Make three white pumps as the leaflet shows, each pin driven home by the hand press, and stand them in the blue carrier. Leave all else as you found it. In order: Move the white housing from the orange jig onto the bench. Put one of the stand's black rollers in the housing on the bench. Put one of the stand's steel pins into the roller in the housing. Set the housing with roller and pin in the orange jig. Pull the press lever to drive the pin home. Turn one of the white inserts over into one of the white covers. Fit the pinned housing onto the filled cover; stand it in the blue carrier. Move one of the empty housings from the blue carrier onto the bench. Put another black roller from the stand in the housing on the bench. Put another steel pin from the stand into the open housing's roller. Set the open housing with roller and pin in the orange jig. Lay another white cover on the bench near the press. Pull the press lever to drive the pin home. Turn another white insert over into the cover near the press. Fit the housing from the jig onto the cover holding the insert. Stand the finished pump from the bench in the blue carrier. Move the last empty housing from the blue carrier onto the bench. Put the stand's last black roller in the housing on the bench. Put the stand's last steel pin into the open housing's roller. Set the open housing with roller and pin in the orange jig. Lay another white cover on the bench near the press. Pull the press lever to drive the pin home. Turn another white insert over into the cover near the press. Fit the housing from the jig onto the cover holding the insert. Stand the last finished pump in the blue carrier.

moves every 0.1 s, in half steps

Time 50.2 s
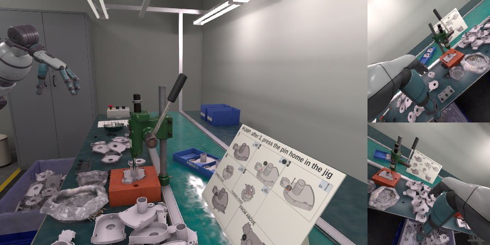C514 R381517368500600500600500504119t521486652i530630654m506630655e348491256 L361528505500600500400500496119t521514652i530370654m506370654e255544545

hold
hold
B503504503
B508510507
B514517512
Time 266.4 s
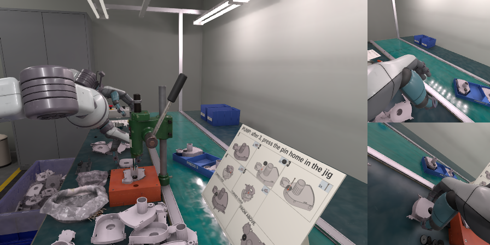C514 R431609509502600499599499514061t521516653i530597655m505597655e416519396 L424559554558578476462500408067t521486653i534399655m509398654e283533598

Ri500501500m500501500 Lt500496500i500505500m500505500
Rt500499500i500501500m500501500 Lt500497500i500504500m500504500
Rt500497500i500503500m500503500 Lt500497500
Rt500494500i500506500m500507500 Lt500499500
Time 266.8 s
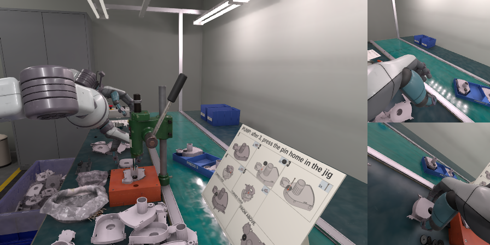C514 R431609509502600499599499514064t521514653i530599655m505599655e416519396 L424559554558578476462500408055t521480653i533405655m509405654e283533598

Rt500496500 Lt501491499i500505499m500505499
Rt500499500 Lt500499500i500501500m501500500
R500498500t500501500m501500500 Li500499500m500499500
R500478500e497484500
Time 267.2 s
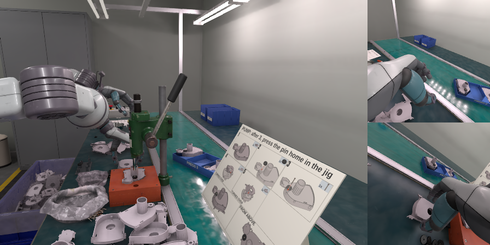C514 R431609509502600499599499514073t521511653i530604655m505605655e416519396 L424559554558578476462500408050t522477653i534407655m509406654e283533598

R500454500e494468500 Lt500501500
R503424497500498500500m500500499e495454486 Le500496500
R507410493500496503500e495456472 L499500499
R519396488503490506500e496454455
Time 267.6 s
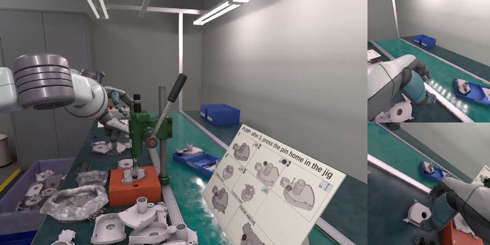C514 R432596508501600500599499515072t521511653i530604655m506604654e415511393 L424559554558578476462500408052t521478653i534406654m509406654e283532598

R529390484505486509500e495452442
R537390481507484513500e496464438
R541390486508484514500e496474440
R544394491511484517500e497484450
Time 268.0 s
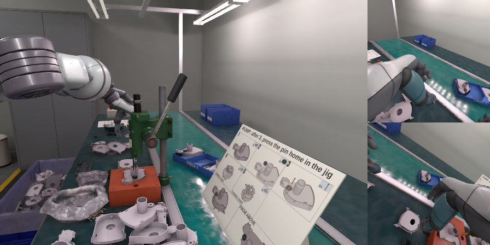C514 R438574505493600503597506525072t521511653i530604655m506604654e414504382 L424559554558578476462500408052t521478653i534406654m509406654e283532598

R547392494512486516500e496482460 L502502496
R547390494514488517500e497488467 L507508469
R547394492514490517500e498492477 L509520437
R550394489514492517500e499496484 L514526410
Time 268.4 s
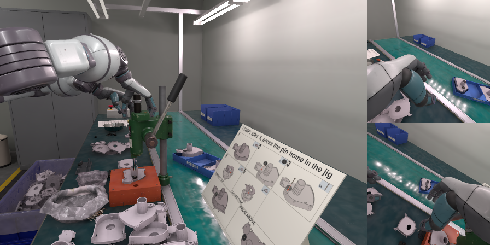C514 R447552504481598511593514535072t521511653i530604655m506604654e413501375 L425561548558578476462500408052t521478653i534406654m509406654e287532597

R551398487515494519500e499494493 L516528397
R551400482515494519500e499496493 L515528390
R553400478515496519500e499498496 L513528391
R555400471516498517500e499496496 L513526391
